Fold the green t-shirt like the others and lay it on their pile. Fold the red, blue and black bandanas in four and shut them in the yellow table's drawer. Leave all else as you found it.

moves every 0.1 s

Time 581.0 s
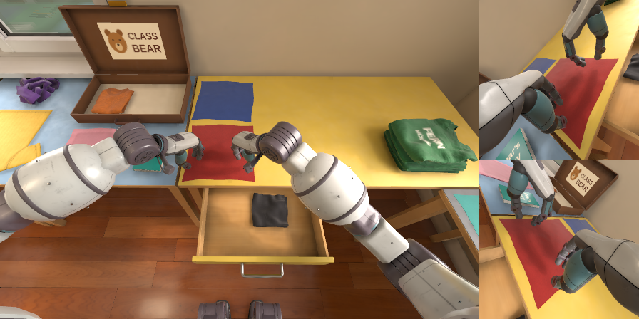C558 R506661345499600501442498582028t521533653i530582655m505582655e606641255 L458662345501600502443502418028t521466653i530418655m506417654e354603249 E500558

hold
hold
hold
R500504500 L500503500
R500507500 L500506500
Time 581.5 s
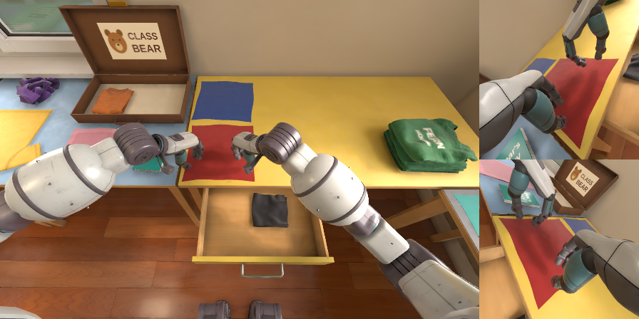C558 R506662345499600501442498582028t521533653i530582655m505582655e606641254 L458662345501600502443502418028t521466653i530418655m506417654e354604249 E500558

R500509500 L500509500
R500508500 L500508500
R500508500 L500508500
R500507500 L500507500
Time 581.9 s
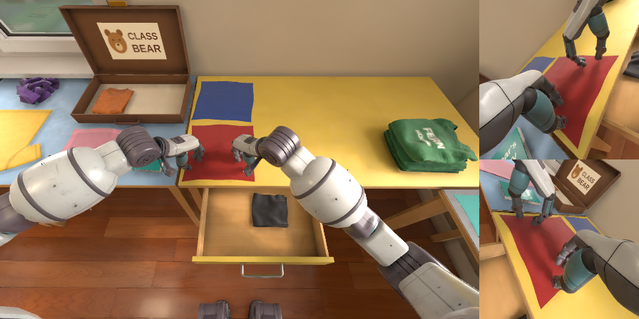C558 R506665345499600501442498582028t521533653i530582655m505582655e606641253 L458665345501600502443502418028t521466653i530418655m506417654e354605249 E500558

R500505500 L500506500
R500504500 L500504500
hold
hold
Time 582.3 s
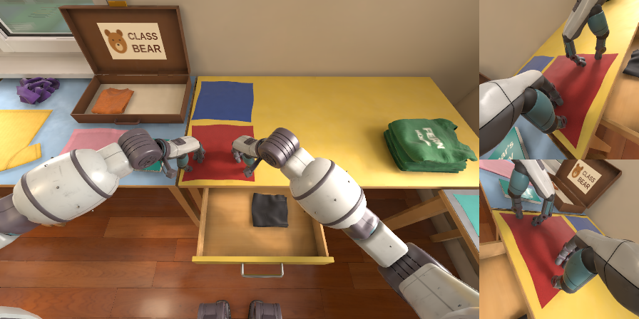C558 R506667345499600501442498582028t521534653i530582655m505582655e606641253 L458667345501600502443502418028t521466653i530418655m506417654e355606248 E500558

Lt500501500
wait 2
R501502496 L501501496
R502502491 L502501491
R503502488 L503501488
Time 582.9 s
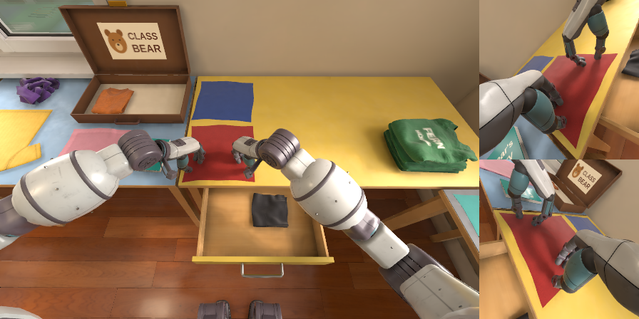C558 R506667344499600501442498582026t521535653i530582655m505582655e607641251 L458667343501600502443502418027t521466653i530418655m506417654e354605247 E500558

R503502487 L503500487
R503502487 L503501487t500502501
R503502487 L503501488
R503502487t500497501 L504501488
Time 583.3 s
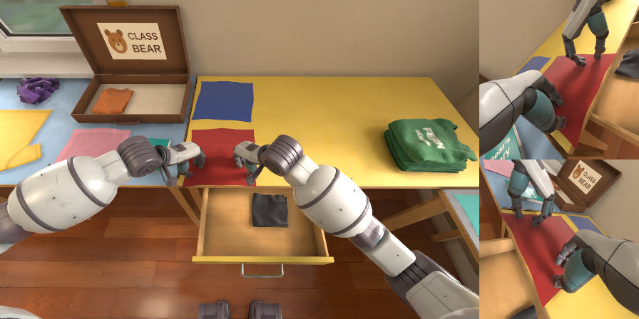C558 R507667339499600501442498581026t521535653i530582655m505582655e609642248 L460667339501600502443502418028t521466653i530418655m506417654e353605245 E500558

R504502488 L504501488499500500500
R504502488 L503501488t501501500
R503502488t500496501 L503501488e497498497
R502502490 L502501491e497498497
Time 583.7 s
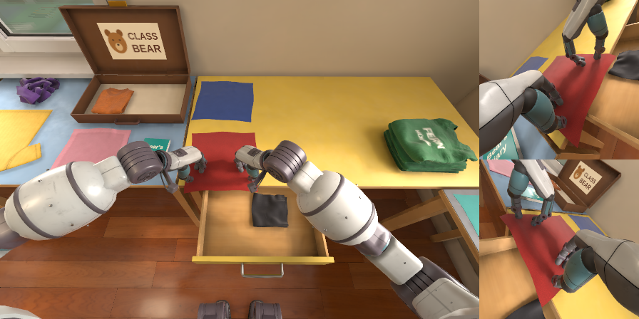C558 R508666334499600501442498582027t521535653i530582655m505582655e611641244 L461667334501600501443502418028t521466653i530418655m506417654e353605243 E500558

R502502493 L502501494e498499498
R501502496t501496501 Lt501502500
hold
hold
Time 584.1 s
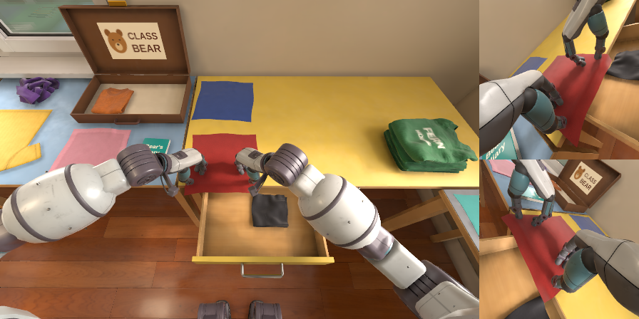C558 R509666332499600501442498581028t521534654i530582655m505582655e612641243 L461667332501600501443502418029t521467653i530418655m506417654e352605243 E500558

Lt501501501
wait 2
Rt501497500
R501496498502500501500t501494500i500503500m500503500 L498495498503501499500t501505500i500497500m500497500
R502484494506499504500t501490500i500506500m500506500 L496483494507502496500t501509500i500493500m500493500
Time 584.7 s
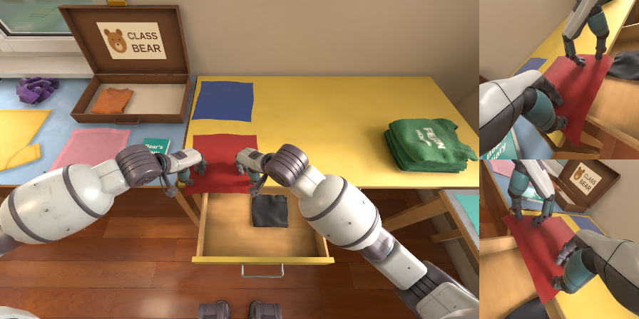C558 R509665331498600503442497581034t522530654i530584655m505584655e612641242 L461665331502600503442504418033t522469654i530416655m506416654e352604242 E500558

R505479489511498508500i500506500m500507500 L493478489511502492500
R508483484514497510500t500498500i500504500 L490483484513502490500t499503499
R511493481514497510500 L488493481513502489500
R512497481513498510500t499502500 L487497481513503490500t499499500e481471464
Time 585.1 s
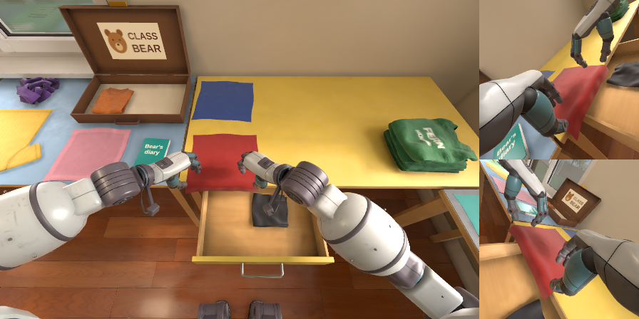C558 R511659327485597520441475577043t522525654i530589655m505590655e622638229 L457659326515597520442525422043t522474653i530411655m506411654e343595230 E500558

R513499482512498510500 L488499482512503490500e485476465
R512500483511498509500 L489499483511502491500e491485465
R512501484509498507500 L491500484509502492500e497495464
R511500485509498507500 L491500485509502493500e501501463
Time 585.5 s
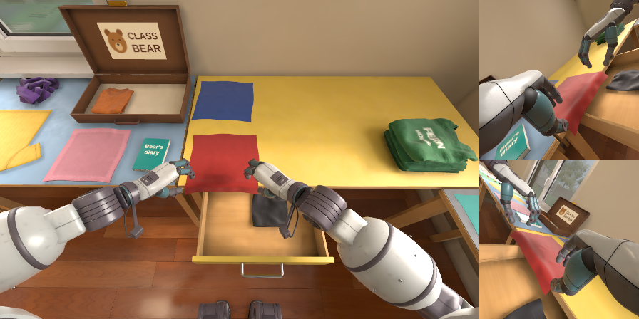C558 R516658320473591533443458570042t521526654i530589655m505590655e631632212 L454658320527590533444543430043t521474653i530411655m506410654e339588216 E500558

R510501486509498507500 L491502487509502493500
R510504485509499507500 L491504486509501493500
R510504486510499507500 L490504486509500493500
R511509484511500509500 L488509485511500491500
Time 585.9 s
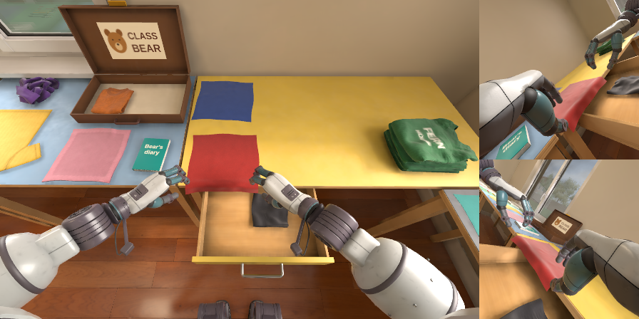C558 R519659315463582543447443563042t521526654i530589655m505590655e636626198 L450659315537582544448557437042t521474653i530411655m506410654e343592198 E500558

R512515483513500510500 L487515484513500490500
R510523485512500510500 L488523485512500490500
R506528491510500508500 L492529491510499492500
R502528498507500506500 L497528499507499494500
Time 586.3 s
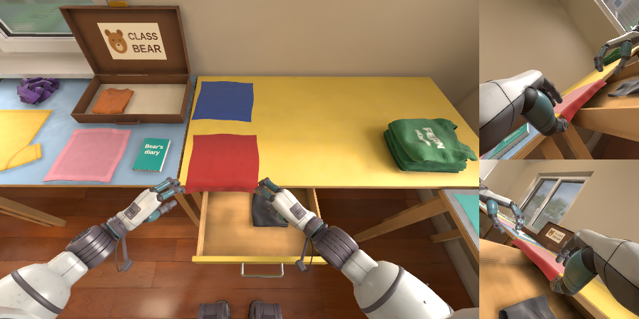C558 R522667311453569555455428553042t521526654i530589655m505590655e633625185 L447667311546569556456572447042t521474653i530411655m506410654e357606178 E500558

R499523501 L501522502504499497500
R499513502 L501512502
R499505501500501500500 L501506501500500500500
hold
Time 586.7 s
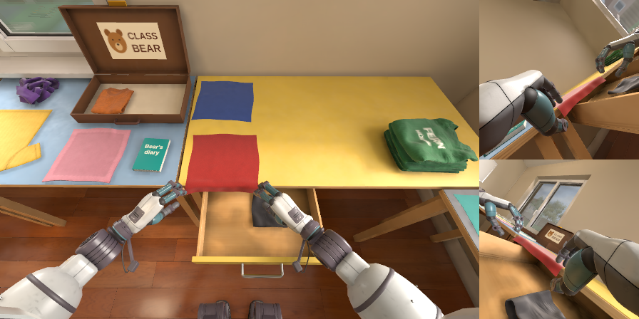C558 R522671311452567557457426551042t521526654i530589655m505590655e630627183 L448672311548567557457575449042t521474653i530411655m506410654e363612175 E500558

R500501499500500500500
L500500499
hold
R500500501t500499500i500502500m500501500 L500500501t500502500i500498500m500498500
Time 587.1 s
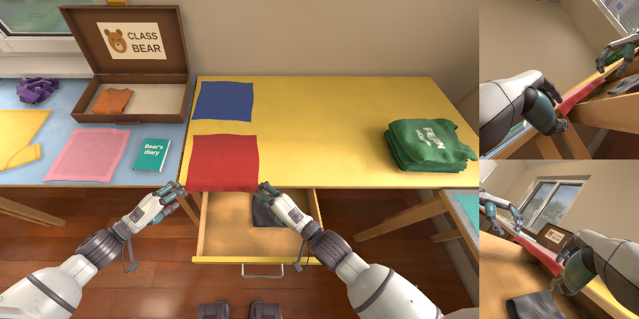C558 R522671311452567557457426551043t521526654i530589655m505590655e630627183 L448672311547567557457574449043t521474653i530411655m506410654e363612175 E500558

R498503504t500495500i500505500m500505500 L502503504t500505500i500494500m500495500
R495505508t500492500i500508500m500508500 L505505507t500508500i500491500m500492500
R493506510t500493500i500507500 L508506509t500507500
R493504510 L508504510
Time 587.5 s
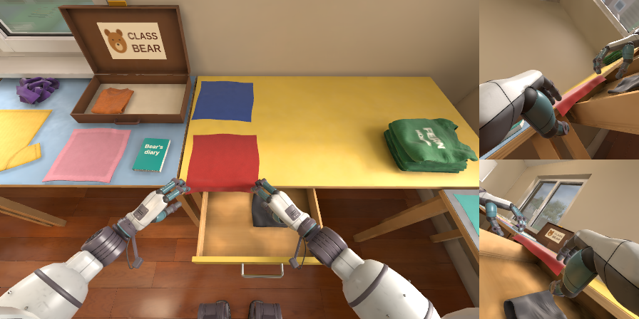C558 R520673314452567557457426551058t521519654i530597655m505597655e628629185 L450673314547567557457574449058t521481653i530402655m506403654e364614177 E500558

R493503509 L507503510i500499500
R493500510 L507501510
R492500510 L507500510
R492499511 L508500510
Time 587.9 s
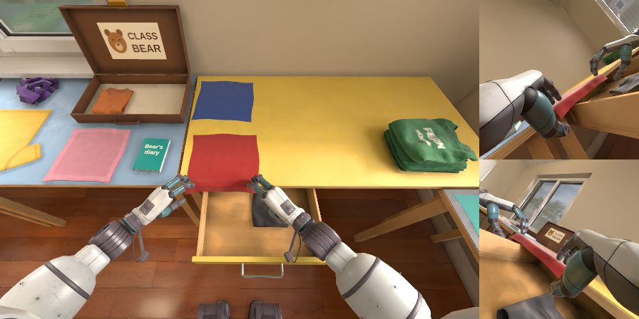C558 R517674318452567557457426551059t521518654i530598655m505598655e626632189 L453674318548567557457574449060t521482653i530402655m506402654e364617182 E500558

R492500510 L508500511
R492500510 L508499511
R492500510 L508500510
R493500510 L507500510
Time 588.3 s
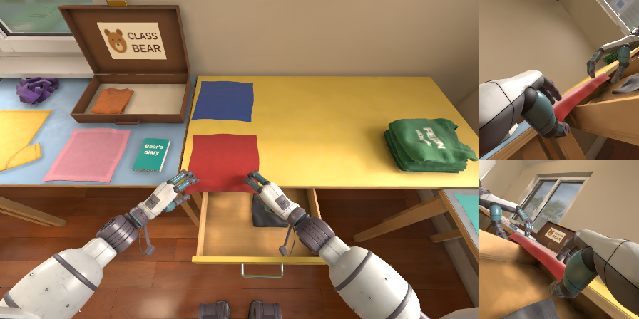C558 R514674322452567557457426551059t521518654i530598655m505598655e624635193 L456674322548567557457574449060t521482653i530402655m506402654e365620186 E500558

R495500508 L505500507
R496500505 L503499505
hold
hold
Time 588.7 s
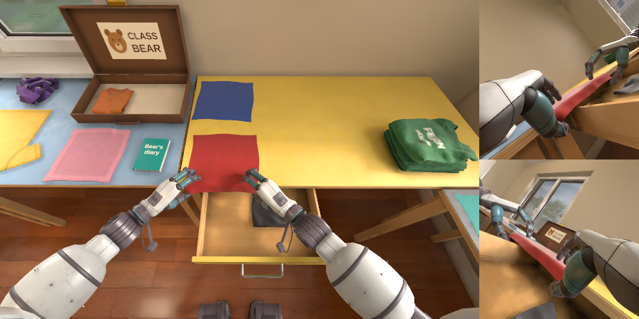C558 R512674324452567557457426551059t521518654i530598655m505598655e622636196 L457674324548567557457574449060t521482653i530402655m506402654e365621188 E500558

hold
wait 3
R500499499 L500500497
R500497498 L500500495
R500496497501500501500 L500498494501500499500
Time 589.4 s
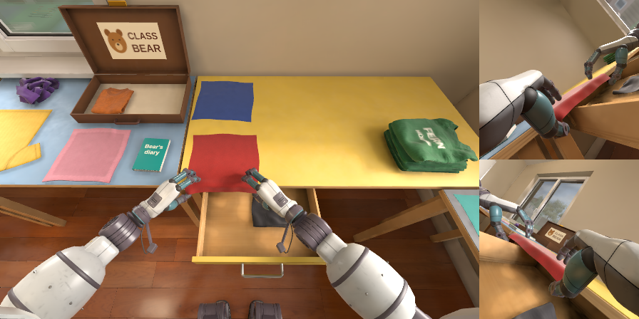C558 R512673323452567557457426551059t521518654i530598655m505598655e623636196 L457674322548567557457574449060t521482653i530402655m506402654e365621187 E500558

R500495496502500501500 L500496495
R501495496502500501500 L500494497502500499500
R501495497502500502500 L500493498502500499500
R500495498 L501493498502500498500
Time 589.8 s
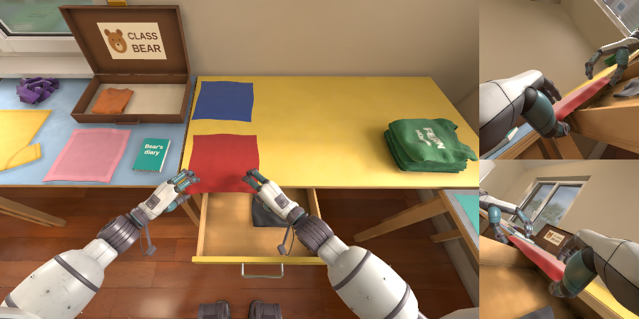C558 R513671322450564558458423549059t521518654i530598655m505598655e622636193 L457671321549565559459576450060t521482653i530402655m506402654e366621185 E500558

R499495498501500502500 L500493498502500498500
R500494498502500501500 L500493499
R500494497502500501500 L500493499502500499500
R500495498 L500495500
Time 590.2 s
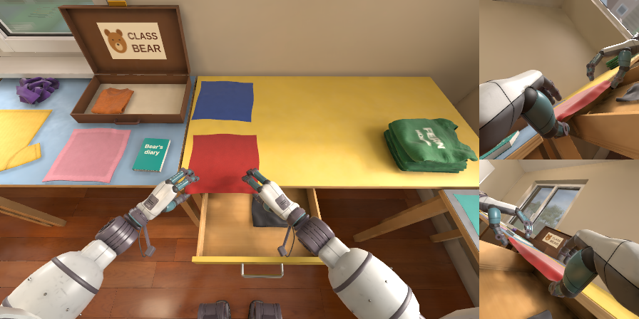C558 R512668321450562560459422547059t521518654i530598655m505598655e622636192 L457668321550562560460578453060t521482653i530402655m506402654e367621183 E500558

R500496499501500501500 L500497499501500499500
hold
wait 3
Rt500506500i500496500m501496500 L499500501t500496500i500504500m500503500
R501500501t500508500i500495500m501494500 Lt500494500i500505500m500505500
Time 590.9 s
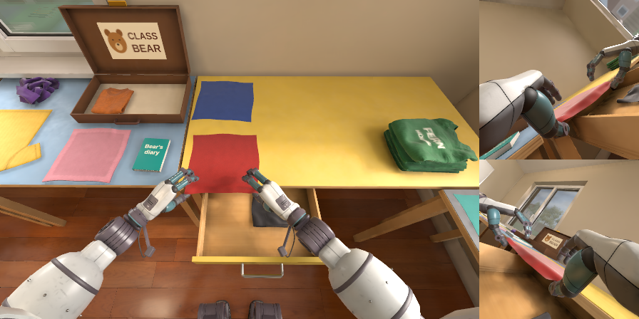C558 R513667321449562560460421547057t521519654i530597655m506597655e622636191 L457668321550561561461579453059t521482653i530403655m506403654e368621183 E500558

Ri500495500m500494500 L498500501i500505500
R502500501t500505500i500495500m500494500 Lt500495500i500505500m500505500
R502501500t500504500i500495500m500494500 Lt500496500i500505500m500505500
Rt500504500i500494500m500494500 L499501500t500496500i500505500m500505500
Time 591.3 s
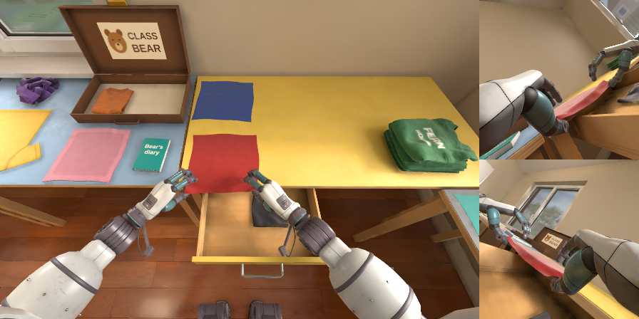C558 R513668321449562560460421547042t521527654i530590655m506589655e623635192 L457668321550561561461579453045t521475654i530410655m506409654e367621183 E500558

R501500500t500505500i500494500m500494500 L498501500t500496500i500505500m500505500
R501500500t500505500i500494500m500494500 Lt500495500i500505500m500505500
R502500499t500505500i500494500m500494500 L499500499t500495500i500505500m500505500
Rt500505500i500494500m500494500 L499500499t500495500i500505500m500505500
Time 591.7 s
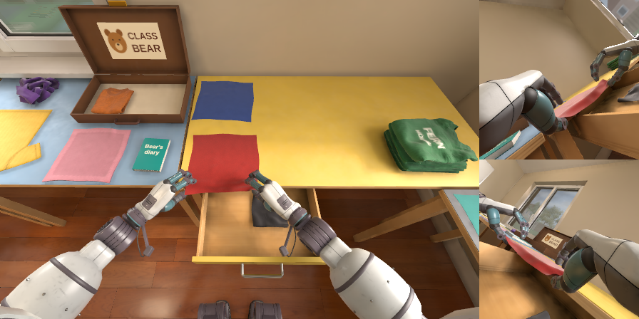C558 R514668321449562560460421547028t521533654i530583655m506581655e623635191 L456668321550561561461579453034t521470654i530416655m506416654e367621183 E500558

R502500498t500505500i500494500m500494500 L499500498t500495500i500505500m500505500
Rt500506500i500494500m500494500 L498500498t500495500i500505500m500505500
R501501498t500506500i500494500m500494500 Lt500495500i500505500m500505500
R501500499t500506500i500494500m500494500 L499500499t500495500i500505500m500505500
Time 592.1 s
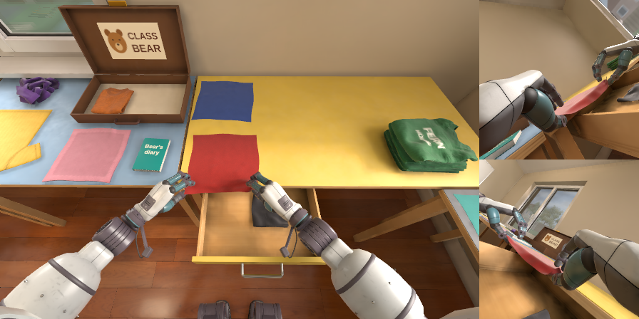C558 R514668321449562560460421547014t521540654i530575655m506573655e623635191 L455668320550561561461579453021t522464654i530422655m506422654e367620182 E500558

R502500499t500506500i500494500m500494500 L499501499t500494500i500506500m500505500
R502500499t500506499i500494499m500494499 L498500498t500494500i500506500m500505500
Rt500506499i500494499m500494499 Lt500494500i500506500m500505500
R501500499t500505500i500494500m500494500 L499500499t500494500i500506500m500505500
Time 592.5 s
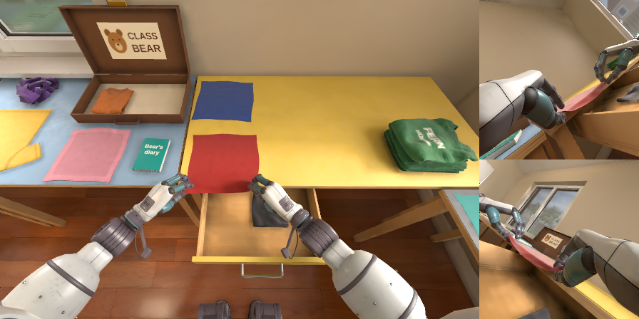C558 R515668320449562560460421547000t522547653i530567654m506566654e624634190 L455668320550561561461579453007t522457654i530429655m506429654e367620181 E500558

R501500499t500504500m500495500 L499501499t500494500i500506500m500505500
R502500498t500505500i500494500 L498501499t499494500i500506500m500505500
Rt500507500 Lt499494499i500507499m500505500
R501500499t500504499i500496499 L499500499t500493499m500505500
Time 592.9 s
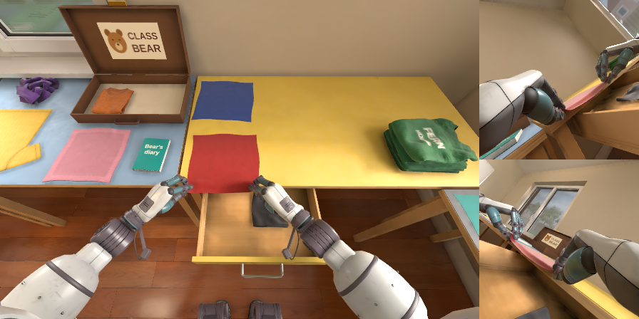C558 R516668320449562560460421547000t521548655i530565656m506562655e624634190 L454668319550561561461579453000t521452654i530434656m506435655e367619181 E500558

Rt502518494i499488496m500494497 Lt501495499m500501500
Rt503530488i498480492m501490495 Lt502483495i499513496m500504498
Rt505538482i498475488m501487493 Lt503471488i498521491m501508495
Lt505462483i498527488m501511494
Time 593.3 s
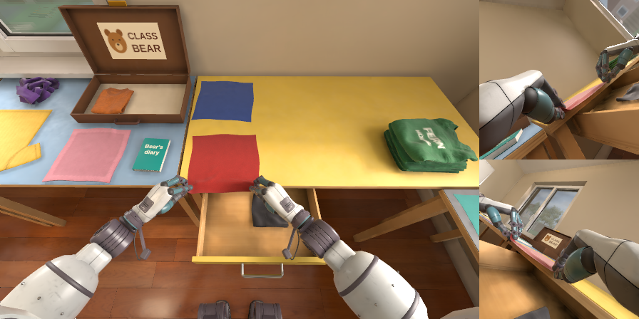C558 R516668320449562560460421547000t520550654i531562655m505561655e624634190 L454668319550561561461579453000t521449654i533436655m506437654e367619181 E500558

hold
Rt506535484m504489494 Lt505467484
hold
hold
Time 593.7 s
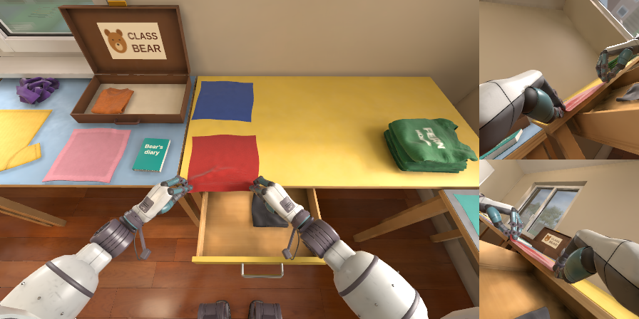C558 R516668320449562560460421547000t520552653i530562655m508561655e624634190 L454668319550561561461579453000t520447653i530436655m506438654e367619181 E500558

Rt506535484
Li498527488
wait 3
Lt506467484
hold
hold
R500486505496500497500 L500486505496500503500
R500472511492500494500 L501471511492500506500
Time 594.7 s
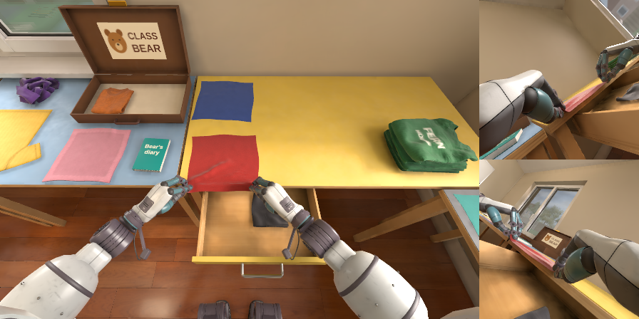C558 R516667320450563559459422548000t520551653i530562655m509562655e625633191 L454667320550563560460578451000t519447653i530435655m506438654e365618182 E500558

R500463517490500492500 L501463517490500508500
R500468518488500491500 L502468518489500509500
R500472519488501492500 L502473520489500508500
R500477520489501494500 L501477520489499506500
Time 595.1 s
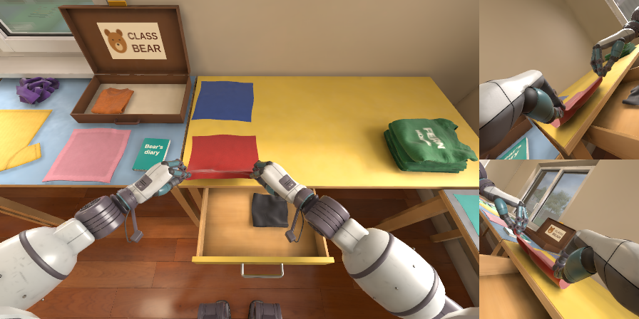C558 R516654327458577549451436559000t520552653i530563655m509562655e633630205 L455654326541576550452565441000t519447653i530435656m506438654e348601201 E500558

R499482520489501495500e511493546 L500482520489499505500
R499484520490501496500 L500484519490499504500e481465549
R500486520491500496500 L500486520491500504500e488472542
R500488519491500496500 L500488519491500504500e493479537
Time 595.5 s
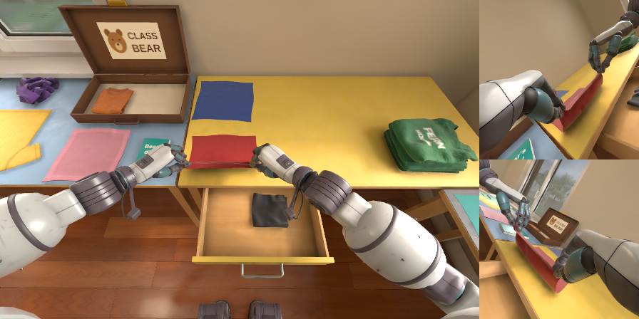C558 R515648334464585538448448568000t520552653i530563655m509562656e635628222 L454648334536585539449552432000t519447653i530435656m506438654e340588220 E500558

R500487520491501496500 L500487520491499505500e496482535
R499490521490501496500 L500490520490499505500e499488533
R499489523490501495500 L500490522490499504500e502494530
R500492525489502496500 L500493524488498504500e506501530
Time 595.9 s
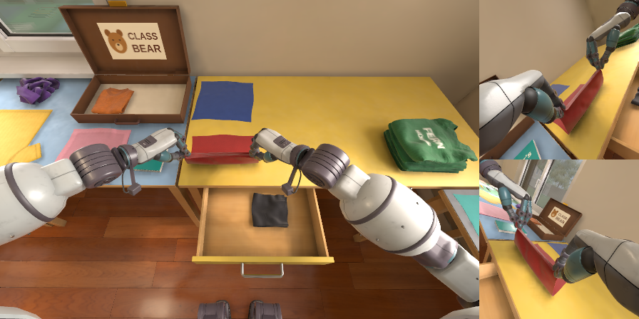C558 R515644342470592527446461575000t520552653i530563655m509562656e635626239 L454644342530591527447540425000t519447653i530435656m506438654e339583234 E500558

R500495527487504497500 L500495527487496503500e509506531
R500498527486507498500 L500497527487493502500e511511529
R500501526487510500500 L500501525487490500500e513515525
R501503524487512501500 L500503524487488499500
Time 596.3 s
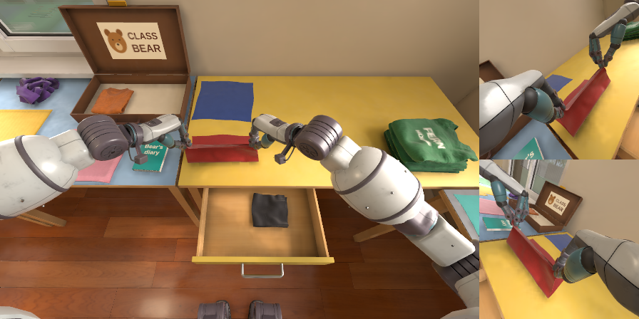C558 R515643351474596512452477585000t521552653i530564655m509562656e628627253 L454643351526596512453524415000t519447653i530435656m506438654e343587245 E500558

R501504523488512501500 L499504524488488499500
R501506522488512501500 L500506523488488499500
R501508522488512501500 L499508522488488499500
R501510522488512502500 L499510521488488499500
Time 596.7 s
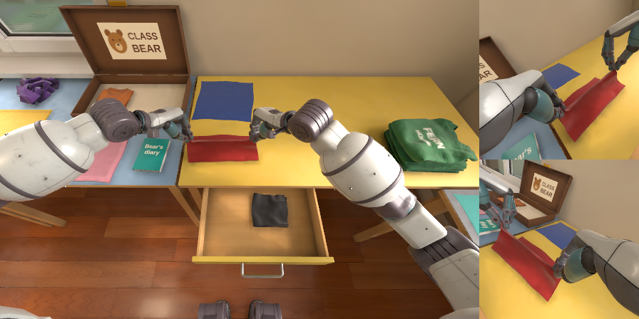C558 R515646360473596499467492594000t521552653i530564655m509562656e620630261 L454646360527596499468508406000t519447653i530435656m506438654e349594254 E500558

R501511521488512502500 L498511520488488498500
R501517519489513503500 L498517520489488497500
R501523518490513503500 L499523518491487497500
R501525513493511503500 L499524514493489498500
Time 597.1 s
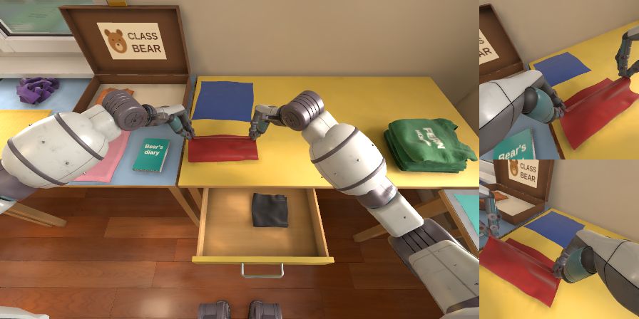C558 R515652368468594489484506598000t521552653i530564655m509562656e611633266 L454653368533594489485494401000t519447653i530435656m506438654e356600260 E500558

R501518509495508502500 L499518509495492498500
R501510504 L499510505
hold
hold
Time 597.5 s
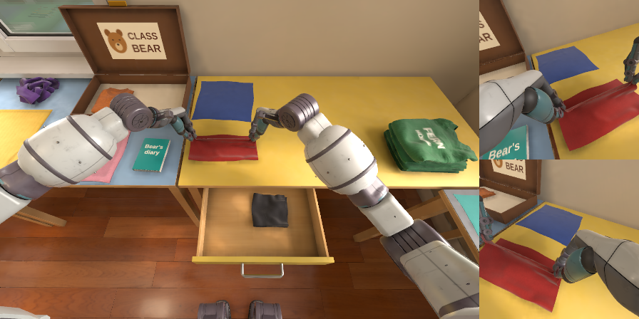C558 R515657370465593487491511599000t521552653i530564655m509562656e608635265 L454657370535593487491489401000t519447653i530435656m506439653e358603261 E500558

hold
hold
hold
R501505504499502500500 L500505503499498500500
R501510507498503501500 L499510507498497500500
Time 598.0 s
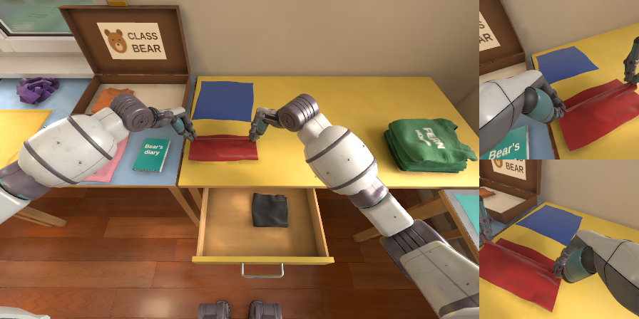C558 R516658371465593487491511599000t521552653i530564655m509562656e608635266 L454658371535593487492489401000t519447653i530435656m506439653e359603262 E500558

R500513509498503501500 L499513509498497499500
R500513509498503501500 L499512510498497499500
R501510508498503500500 L500510507498497500500
R501507505499502500500 L500507504499498500500
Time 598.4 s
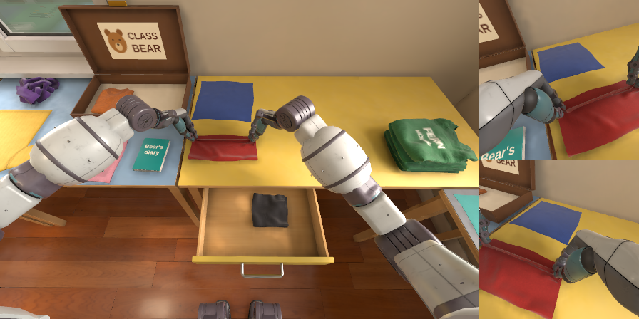C558 R515663374463592485495514599000t521552653i530564655m509562656e605636266 L454663374537592486496486401000t519447653i530435656m506439653e362606263 E500558

L499503502
R500501500
hold
hold
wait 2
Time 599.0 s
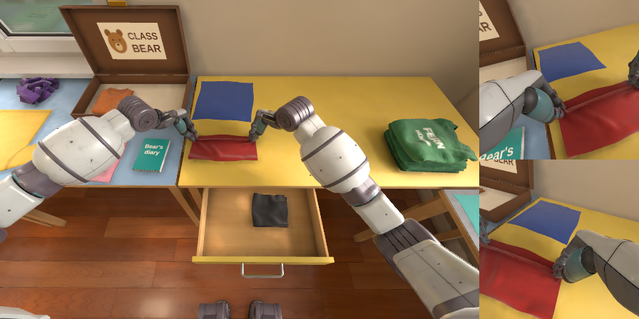C558 R515664374463592486496514599000t521552653i530564655m509562656e605636266 L454664374537592486497486401000t519447653i530435656m506439653e362606263 E500558

R501500501t504530486i498478490m498489493 L500500501t506471487i498524490m500506496
R501500502t502511494i499494497m497500497 L500500502t504490495i499508496m500495500
R500500503t501490499i500511499m497513499 L500500503t503512500i499490500m500488500
R500500503t501483500i500517500m498515500 L500500503t503518501i499484500m500481502e500497503
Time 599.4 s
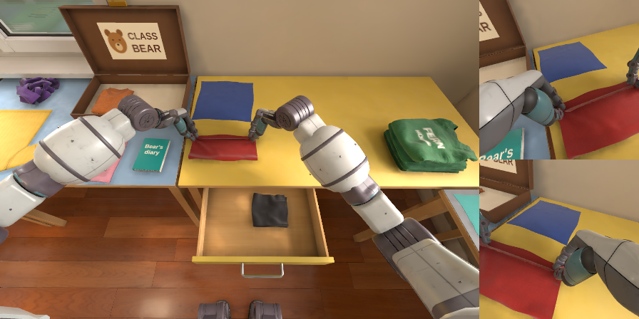C558 R515664375463592486496514599000t521548652i530569654m506570654e605636267 L454664375537592486497486401000t520451652i530431655m506431653e362607264 E500558

R500500503t501480501i499520500m499518500 L499500503t503521501i499480500m500487501
R500500503t500488501i499510500m500509500 L500499503t500512501i500491499m500492501
R500500503t500497501i499502500 L500499503t500503500i500499499
R500500503t500501500 L501499503
